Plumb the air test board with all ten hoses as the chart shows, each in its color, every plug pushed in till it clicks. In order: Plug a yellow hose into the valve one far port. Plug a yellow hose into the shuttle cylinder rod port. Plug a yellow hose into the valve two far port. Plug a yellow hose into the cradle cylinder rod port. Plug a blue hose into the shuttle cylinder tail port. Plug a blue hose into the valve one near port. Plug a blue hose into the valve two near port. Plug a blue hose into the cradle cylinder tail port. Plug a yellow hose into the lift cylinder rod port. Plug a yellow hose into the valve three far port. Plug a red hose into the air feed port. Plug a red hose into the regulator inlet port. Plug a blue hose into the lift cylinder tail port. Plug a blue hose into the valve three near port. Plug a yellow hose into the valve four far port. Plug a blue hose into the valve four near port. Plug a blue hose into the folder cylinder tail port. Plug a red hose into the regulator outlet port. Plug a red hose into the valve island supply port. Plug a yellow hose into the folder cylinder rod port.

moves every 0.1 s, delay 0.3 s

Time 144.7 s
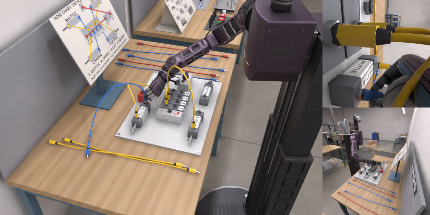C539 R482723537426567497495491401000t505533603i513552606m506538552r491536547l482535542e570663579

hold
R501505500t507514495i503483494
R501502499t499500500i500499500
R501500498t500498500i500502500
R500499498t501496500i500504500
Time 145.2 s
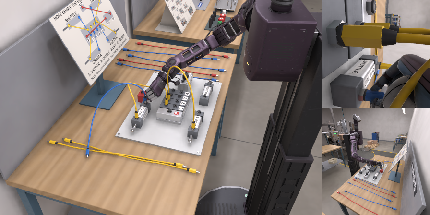C539 R482723537426567497495491401000t505533602i513552606m506538552r491536547l482535542e570663579

Rt503492500i500505499m500500502r500500501l500500501
Rt506491501m500500505r500497503l501498504
R502497498t506493502i500500499m499500506r500499504l500499503
R506493499t505497501i500498500m499500505r500498506l501498505
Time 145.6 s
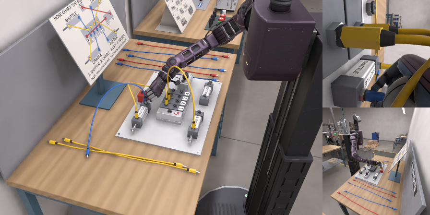C539 R482723537427568498495492400004t504530603i513556606m506538552r491536547l482535542e569662580

R510489499t503499501m499500504
R512485499t502500500m500500502r500499504l500500503
R504478498499500500500m500500502l500500501
R488469496495500500500r500500502l500500501
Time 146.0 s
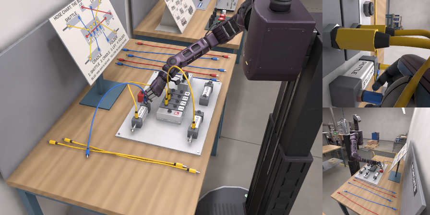C539 R484721537427568498495492400013t511522604i513557605m505538558r492534552l482533547e570660582

R484462494494500499500e486479510
R495459493497500498500m500500501l500500501e488467517
R507460494500500497500m500500501
R512464493500500496500
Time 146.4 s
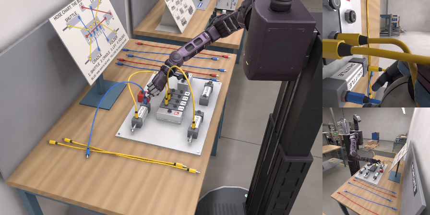C539 R483711536427568495495488401012t512522604i513557605m505537560r492534555l482533549e568653586

R511467492500500495500m500500501
R510468492500500495500
R509469490500500495500m500499501
R509469488500500494500
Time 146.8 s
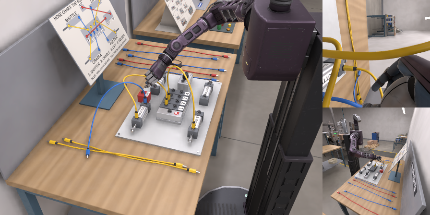C539 R485696534430571495494487401012t512522604i513557605m505537561r492534556l482533550e566638593

R510468487500500493500
R510468487501500492500
R510470486501500492500
R510472483500500492500
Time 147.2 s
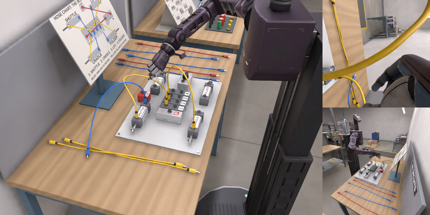C539 R489684531436576495493488401011t512522604i513556605m505536562r492534556l482533550e566631596

R511473481500500491500
R512473480501500491500
R510479484501500493500
R505489491
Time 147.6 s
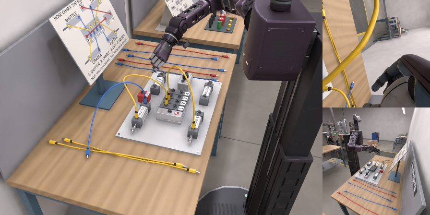C539 R493672525444583496492489401011t512522604i513556605m505536562r492534556l482533550e564628596

hold
hold
B501500500
B508501500
